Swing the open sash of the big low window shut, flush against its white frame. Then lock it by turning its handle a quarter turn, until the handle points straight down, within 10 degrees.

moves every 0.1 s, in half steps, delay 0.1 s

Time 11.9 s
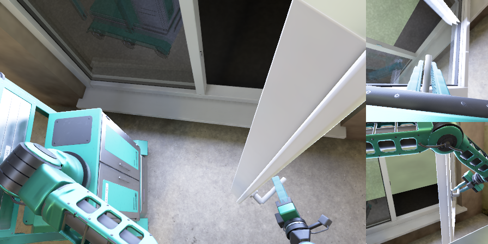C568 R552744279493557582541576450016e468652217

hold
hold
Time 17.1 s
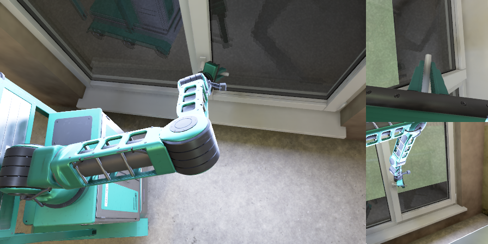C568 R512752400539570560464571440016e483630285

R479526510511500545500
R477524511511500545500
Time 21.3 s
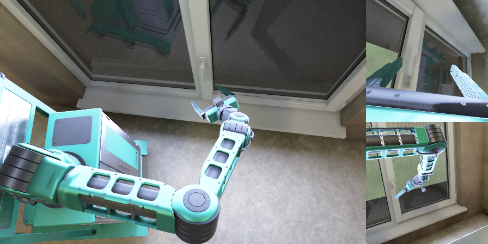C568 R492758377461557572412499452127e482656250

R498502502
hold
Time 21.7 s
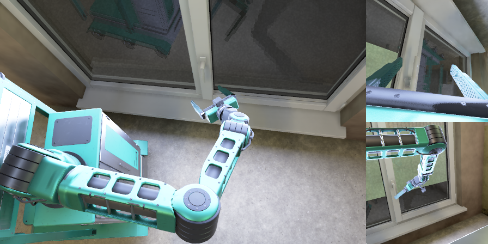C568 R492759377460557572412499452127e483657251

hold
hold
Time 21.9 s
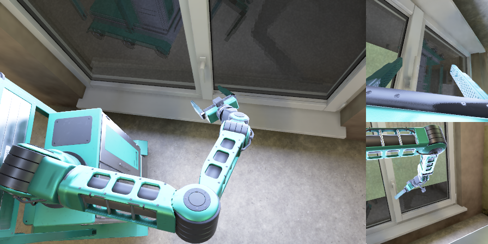C568 R492759377461557572412499452127e483657251

hold
hold
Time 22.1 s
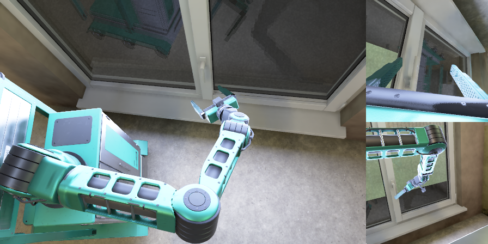C568 R492759377461557572412499452127e483657251

hold
hold
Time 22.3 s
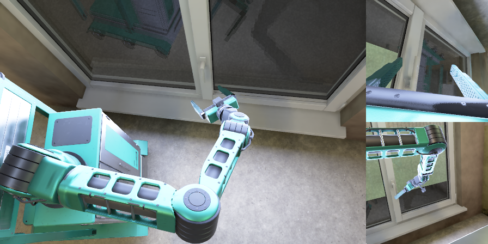C568 R492759377461557572412499452127e483657251

hold
hold
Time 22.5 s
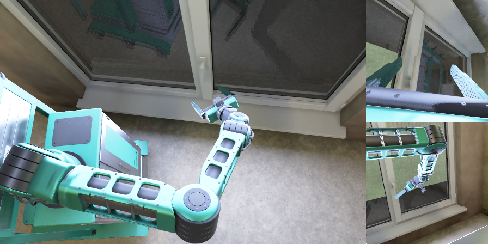C568 R492759377461557572412499452127e483657251

hold
hold
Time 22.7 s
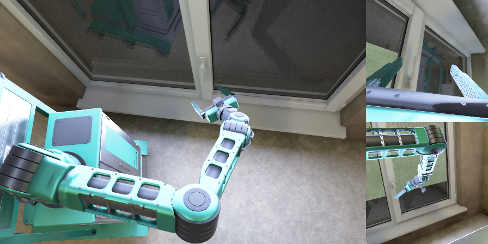C568 R492759377461557572412499452127e483657251

hold
hold
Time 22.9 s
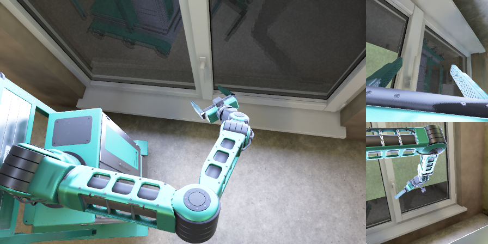C568 R492759377461557572412499452127e483657251

done
